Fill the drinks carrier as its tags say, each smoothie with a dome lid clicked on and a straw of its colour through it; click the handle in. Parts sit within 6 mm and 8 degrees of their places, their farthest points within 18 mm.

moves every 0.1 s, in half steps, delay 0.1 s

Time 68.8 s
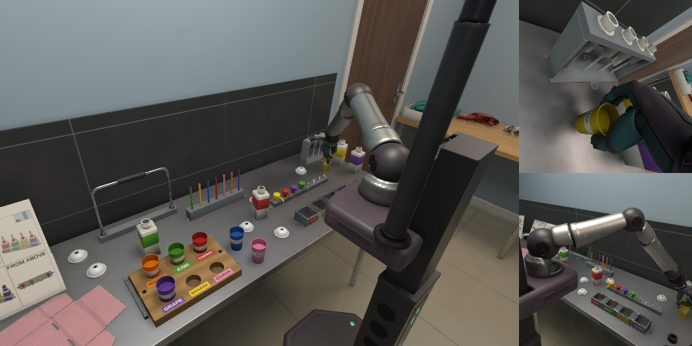C531 R603689612517598498509500600046t515514625i524575626m506575626r490540566l478539559e595576521

Rt500504499i499499499m500499499
Rt500509499i499498499m500497499r500500497l501501498
R500488497
R500470497i500496500m500496499r500500497l501501497
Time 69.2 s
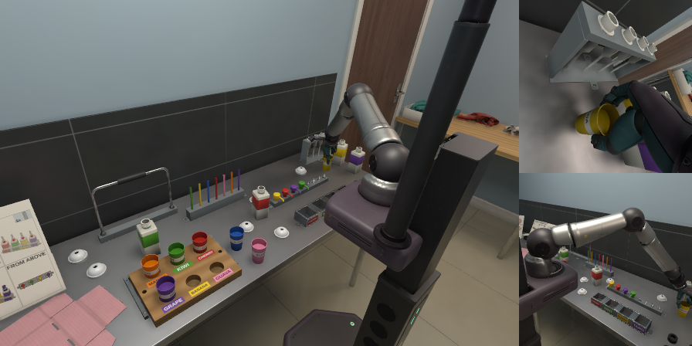C531 R603689612517598498509500600045t515515624i524575625m506575625r490540564l479539558e595576521

R496450492r500500497
R492436484r500500497l500500498
R486430472r500500497l500500498
R479432456
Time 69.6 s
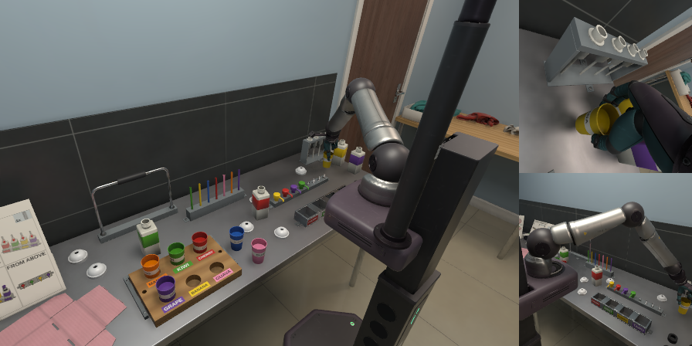C531 R602681610517599499509500600045t515515624i524575626m506575625r490540560l479540555e595568519

R470438441t501507499r500501498l500501498
R461448427500498500500
R453458413
R445466397500498500500r499501499l500501499
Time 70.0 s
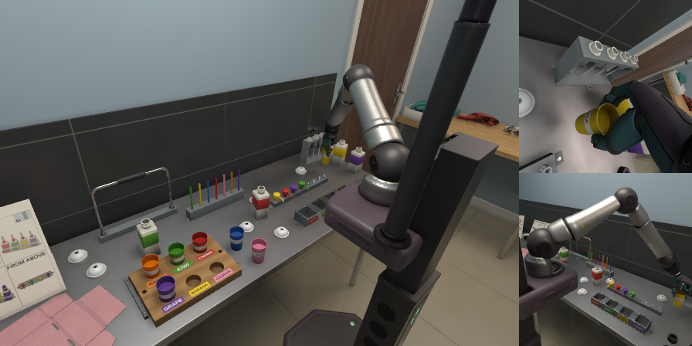C531 R596672600517599499508500600045t515515624i524575626m506575625r490541559l479541553e586556512

R439476385500496500500
R434482376498494499500
R432490369498494499500
R433492368498492499500
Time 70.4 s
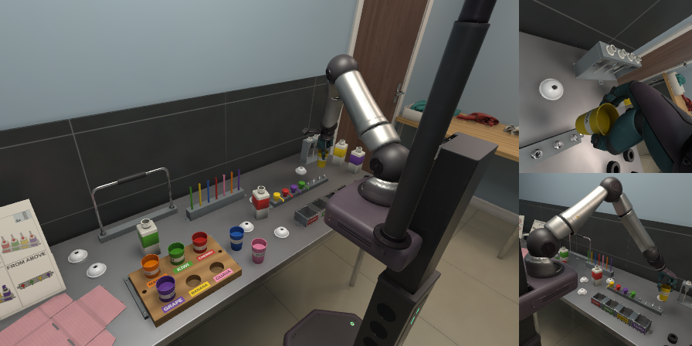C531 R586669581517598499505500600045t515515624i524575626m506575625r490542558l478542552e565549500

R433492368500492500500e368494396
R432492369500492500500e380500390
R429494369500492500500e394502383
R429494369500492500500e410500378
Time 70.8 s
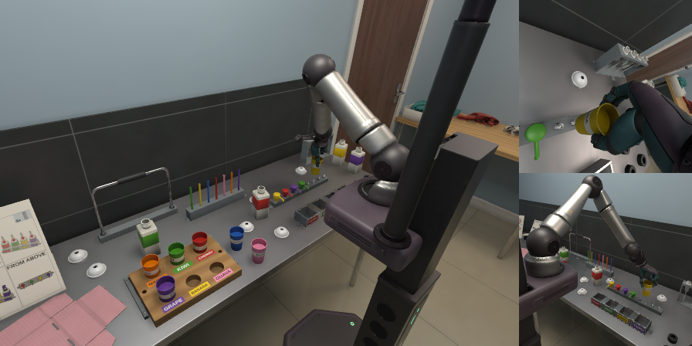C531 R574668560517598500501499600045t515515624i524575626m506575625r490542558l478542552e544548482

R429494369500490500500e424500373
R428494371497490500500e436498370
R425496371497490500500e450496365
R424496373497492500500e462494362
